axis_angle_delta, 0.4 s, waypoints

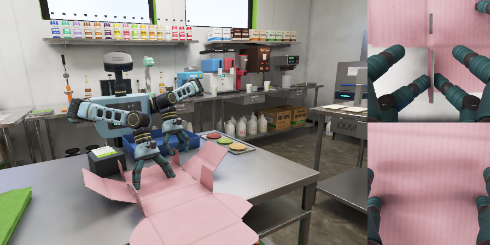R 679 -22 23, 45 5 -89, 12 -99 0, 112, tips 19 -66 131, 19 66 131, -19 66 131, -19 -66 131. L 570 117 63, 37 1 -93, 4 -100 0, 49, tips 19 33 131, 19 -33 131, -19 -4 127, -19 10 131. Base. Camera 1343 -209 390, -88 41 -24, 43 90 -5

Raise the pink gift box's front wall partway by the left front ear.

right position: 0.1 -0.1 -0.8; rotation: -0.99 -0.16 0.07 2.0; thumb: 0.0 0.0 0.0; index: 0.0 0.0 0.0; middle: 0.0 -0.2 0.1; ring: 0.0 1.6 0.4
left position: 2.3 0.0 1.0; rotation: 0.84 0.53 0.13 0.1; gripper: 5.0; thumb: 0.0 0.0 0.0; index: 0.0 0.0 0.0; middle: 0.0 1.2 -0.7; ring: 0.0 -1.3 -0.6
base: 0.0 0.0 0.0
